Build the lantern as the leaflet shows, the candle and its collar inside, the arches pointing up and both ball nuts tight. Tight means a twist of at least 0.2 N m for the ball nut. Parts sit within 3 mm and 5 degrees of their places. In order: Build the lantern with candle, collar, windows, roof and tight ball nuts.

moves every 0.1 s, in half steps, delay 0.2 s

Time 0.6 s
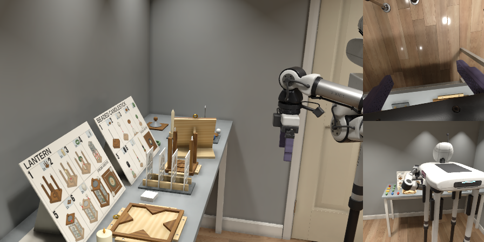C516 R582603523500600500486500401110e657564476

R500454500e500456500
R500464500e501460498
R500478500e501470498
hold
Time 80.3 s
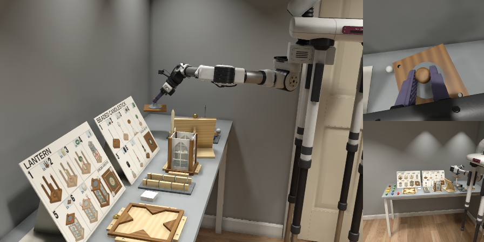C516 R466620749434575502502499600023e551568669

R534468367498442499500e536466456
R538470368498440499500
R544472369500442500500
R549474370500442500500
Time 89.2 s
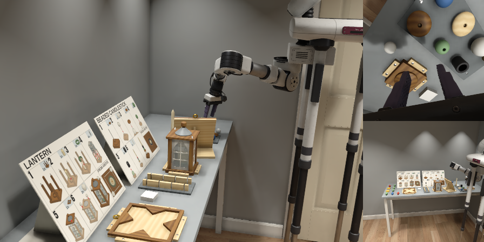C516 R546645760488599505418493444046e552555672

R551538521492554487500
R531532511497538493500
R514520504501520498500
hold
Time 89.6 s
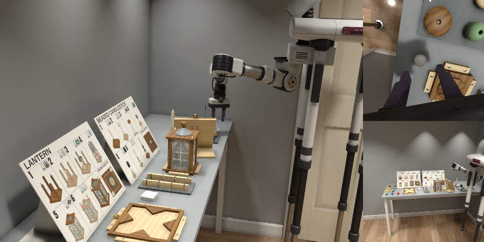C516 R557653765500600500402500482046e547561681

hold
R498498499500500500500
hold
hold
R500518500
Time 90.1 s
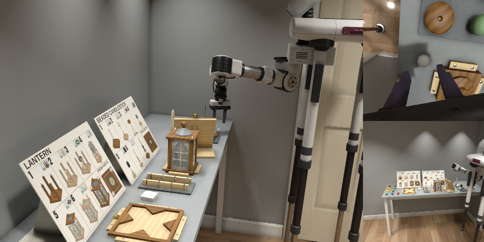C516 R557654765500600500401500485046e547562681

R500538500
R500554500
R500558500
R501552498
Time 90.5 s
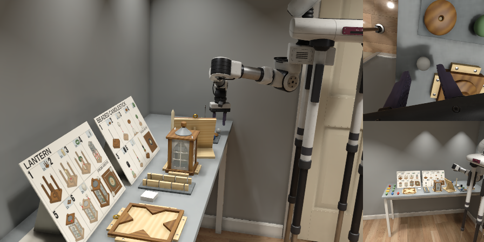C516 R557660765500600500401500485046e546565683

R500538500
R500520500
hold
hold
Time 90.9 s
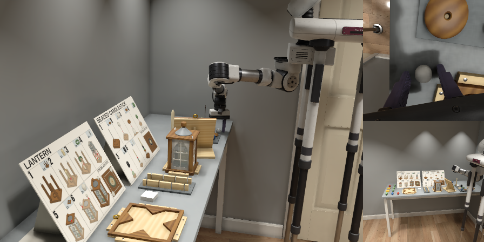C516 R557668765500600500401500485046e544570684

hold
R498500499500500500475
hold
hold
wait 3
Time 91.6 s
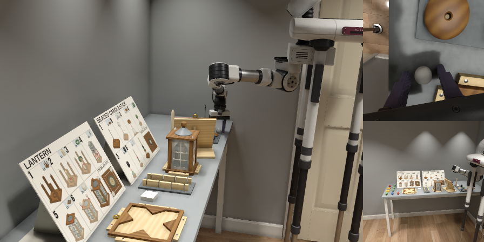C516 R557668765500600500401500485033e544570684

hold
R500500500500500500492
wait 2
R500476500
R500448500500496500500
R497426498500472500500
R491418492500444500500
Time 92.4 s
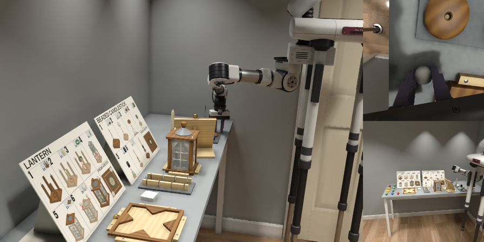C516 R557665765500600500401500485026e545567683

R479414474498416499500
R468414460501400498500
R461420446501390498500
R458432439500388500500e545484427
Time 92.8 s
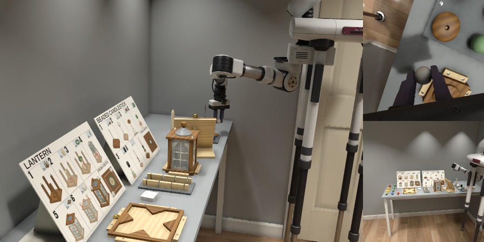C516 R554649762500600500417500444026e551557675

R457444434498386499500e545496427
R458452430500386500500e548494433
R459458428500386500500e547502435
R463462428500386500500e548500441
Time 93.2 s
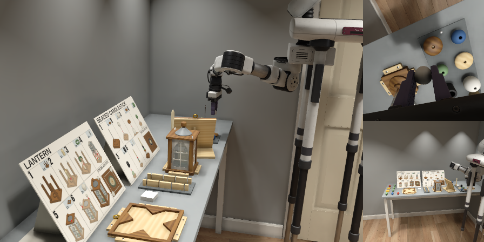C516 R546635749500600500482500402026e561553661

R464468427501386498500e550488452
R464470427498388499500e547498454
R466472428498388499500e544500457
R468474429500386500500e546494463
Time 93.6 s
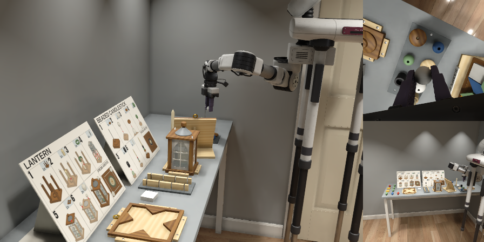C516 R538628734500600501558500419026e571552649

R469476427500386500500e544502462
R471478427500386500500e543502466
R472482425500386500500e543492473
R472482425497386501500e539504473
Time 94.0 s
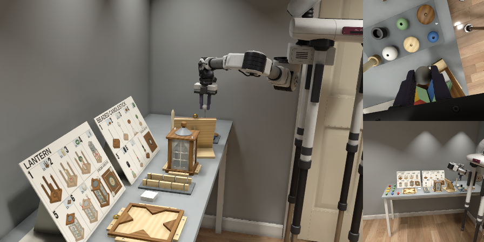C516 R532622720500600501599500485026e580553642

R474482426498388499500e537500476
R476482427500388500500e538488482
R477482425499386502500e535500480
R477484425499386502500e532508480
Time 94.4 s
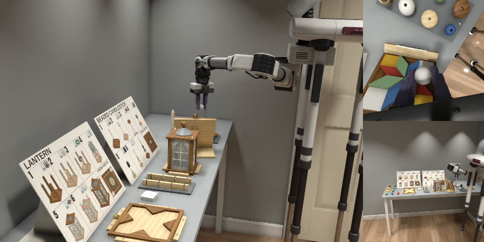C516 R526618704500600500580500561026e588551637

R478486424500386500500
R479486422500386500500e529496488
R482486421500386500500e526506486
R482488421500388500500e523498491
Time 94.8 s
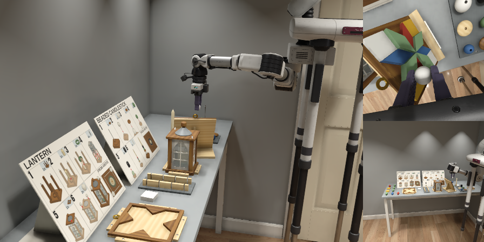C516 R521615689500600500511500599026e594552634

R481488419498388499500e523480498
R481486419498386499500e520502491
R484486418500386500500e517512489
R486490415500386500500
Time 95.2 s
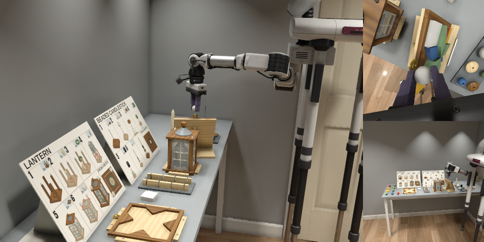C516 R517612673500600500437500577026e599551632

R487490410498386499500
R488490411498388499500e514488500
R489492407499388502500e510512492
R492496402499386502500e510514492
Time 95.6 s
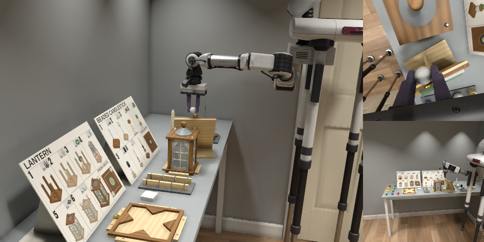C516 R514610656501600500400501508026e602550631

R494498399500386500500
R499500399498390499500
R502506406498402499500
R505516420497416501500
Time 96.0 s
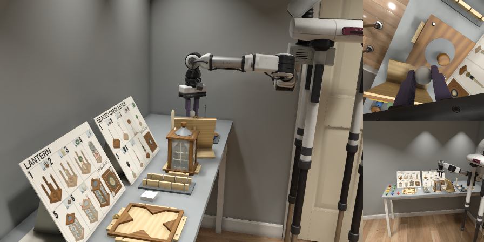C516 R512609636500600501425501434026e603551630

R504524446499438502500
R505526470500458500500
R502518489500480500500
hold
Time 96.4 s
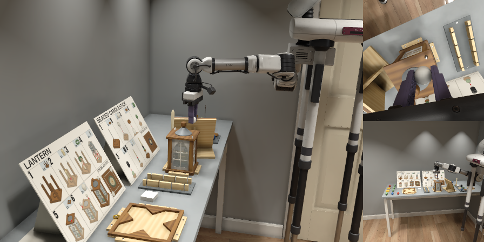C516 R513613621500600500470500405026e604552630

hold
R500500500500500500500
R500502500
R500514500
R500528500
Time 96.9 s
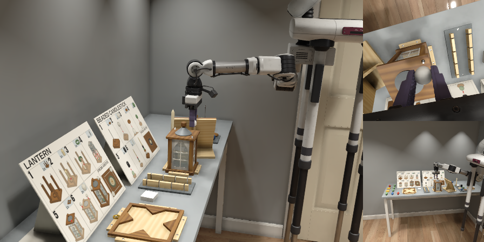C516 R513614620500600500475500403026e604553630

R500536500
R502536501
R502530501
R500524500
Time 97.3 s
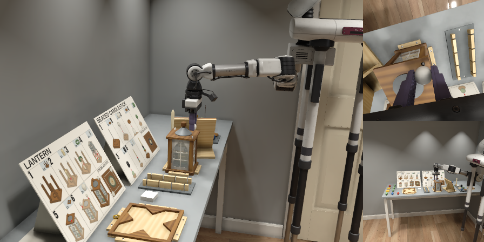C516 R513620620500600500475500403026e604555629

R500516500
R500514500
R501512498
R500512500
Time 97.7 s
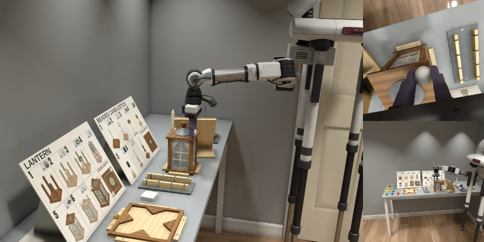C516 R513624621500600500475500403026e604557628

hold
hold
hold
R501508498500546500500
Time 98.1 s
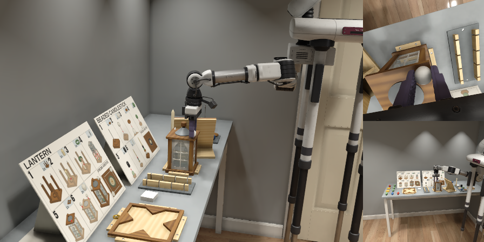C516 R513625620500600500475500403026e604557628

R501508498500592500500
R501506498501616498500
R501504498499616497500
R501500498500616500500
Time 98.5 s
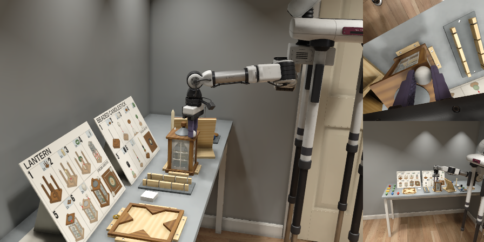C516 R513626620499600500439500421026e604560627

R498500499500618500500
R498500499500618500500
R498500499500616500500e501520496
R499500502502616501500
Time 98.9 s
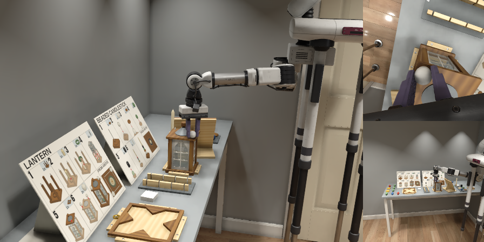C516 R513626620500600500400501491026e603563627

R497500501500618500500
R497500501500618500500
R499500502500618500500
R499500502502618501500
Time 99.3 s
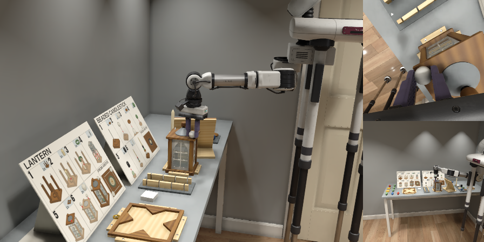C516 R513626620501600500426500567026e603566626

R499500502502618501500
R499500502502616501500
R501502503500616500500
R501502503500618500500
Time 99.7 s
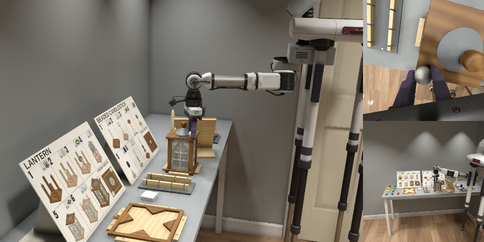C516 R513626620500600500499500600026e604568626

R501500503501618498500
R501500503501616498500
R501500503500616500500
R501500503500618500500
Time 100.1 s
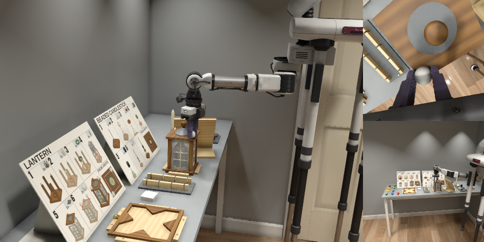C516 R513626621500600500573500569026e604569626

R501502503500618500500
R502502501501618498500
R502502501501618498500
R502502501501618498500
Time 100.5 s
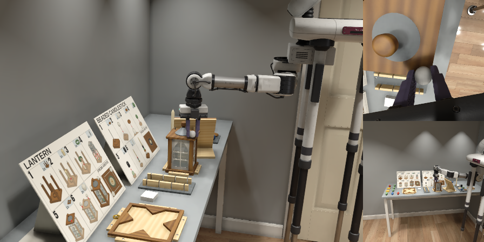C516 R513626621500600499600500493026e604571625

R502500501500616500500
R502500501500616500500
R500502500501610498500
R500502500501572498500
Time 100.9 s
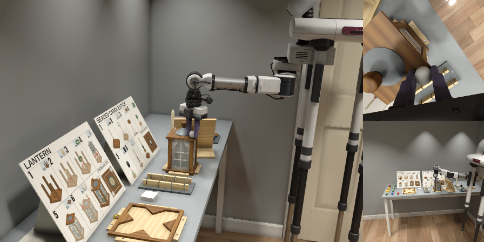C516 R513626621500600500563500422026e604572625

R502500501500530500500
hold
hold
R500500500501498498510
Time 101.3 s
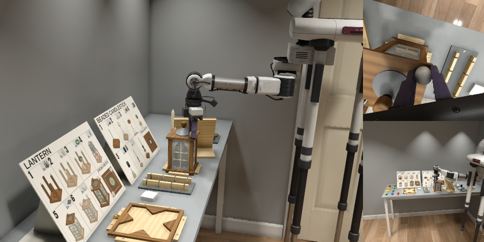C516 R513626621500600500525500403026e604572625

hold
hold
hold
R500500500500492500500
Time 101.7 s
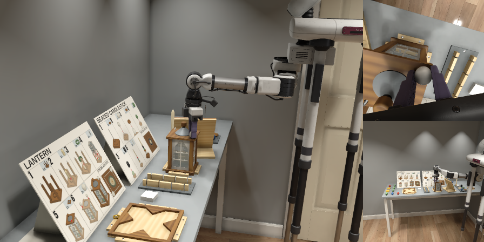C516 R513626621500600500525500403036e604572625

R500500500500454500500e503508499
R500500500500412500500
R500500500500388500500
R500498500500384500500
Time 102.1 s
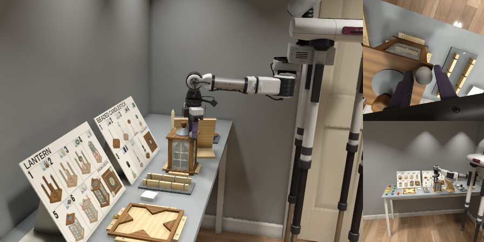C516 R513626621500600500545500411036e604573625

R500500500500384500500
R500500500498382499500
R500500500498382499500
R500500500500382500500
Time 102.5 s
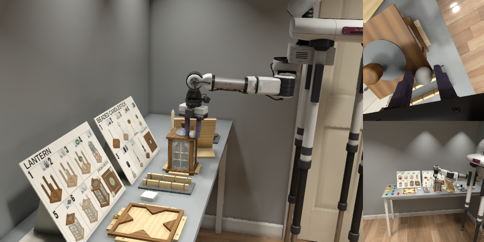C516 R513626621500600500596500471036e604572625

R501500498499384502500
R501500498499384502500
R500500500500384500500
R499500502500382500500
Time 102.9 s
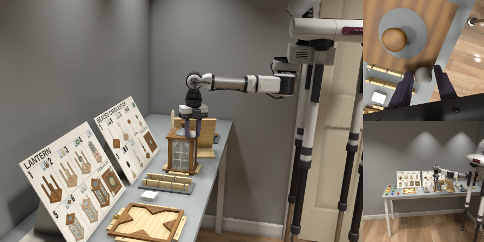C516 R514626620500600500586500551036e604570625

R499500502500382500500
R500500500500382500500
R500498500500384500500
R498498499500384500500
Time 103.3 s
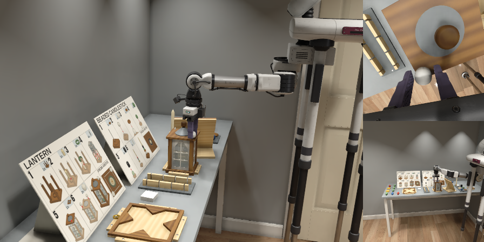C516 R513626621500600500521500598036e604568626

R500500500500382500500
R500500500500382500500
R500500500498382499500
R500500500498384499500
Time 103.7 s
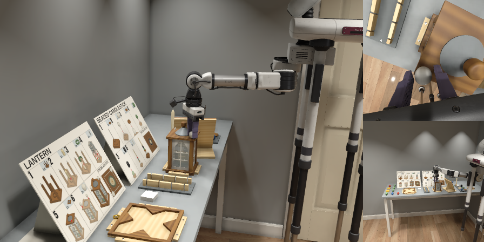C516 R513626621500600501442500582036e604566626

R500500500499384502500e500494500
R500498500499382502500
R500500500500382500500
R500500500500384500500
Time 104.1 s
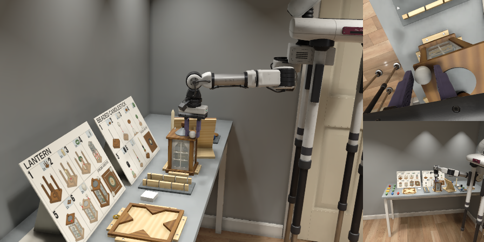C516 R513626621500600500401500514036e604564626

R500500500500384500500
R500498500500382500500
R500500500500382500500
R498500499500398500487
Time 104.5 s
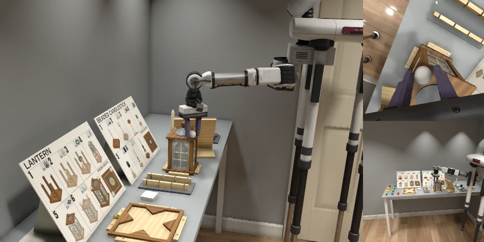C516 R513626621500600500423500436036e604560627

R500500500500476500500
R500500500500560500500
R500500500500608500500
R500500500500618500500
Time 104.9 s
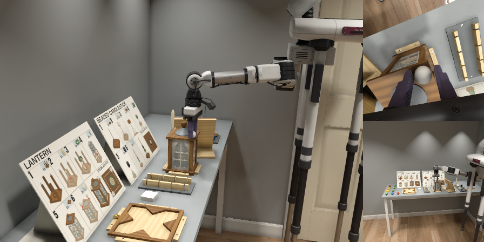C516 R513626621500600500455500411028e604559628

R500500500500618500500
R500500500500618500496
R500500500500618500500
R500500500500618500500e503522495
